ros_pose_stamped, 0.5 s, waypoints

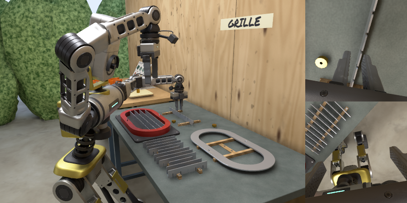R 315 -131 424, 0 0 -100, 0 -100 0, 110. L 336 618 74, -1 -1 -100, 83 55 -1, 21. Base. Camera 495 -958 569, -21 94 -27, 98 20 -4
right_pose: {position: {x: 0.3152, y: -0.1313, z: 0.4237}, orientation: {x: -1.000, y: 0.000, z: 0.000, w: 0.000}}
right_gripper: {position: 0.1100}
left_pose: {position: {x: 0.3361, y: 0.6176, z: 0.0738}, orientation: {x: -0.472, y: -0.882, z: 0.004, w: 0.001}}
left_gripper: {position: 0.0205}
base: {forward: 0.0000, left: 0.0000, turn_left: 0.000}

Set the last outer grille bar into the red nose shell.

right_pose: {position: {x: 0.3149, y: -0.1309, z: 0.4239}, orientation: {x: -1.000, y: 0.000, z: 0.000, w: 0.000}}
left_pose: {position: {x: 0.3443, y: 0.6234, z: 0.0617}, orientation: {x: -0.472, y: -0.882, z: 0.000, w: 0.001}}
base: {forward: 0.0002, left: 0.0001, turn_left: 0.001}
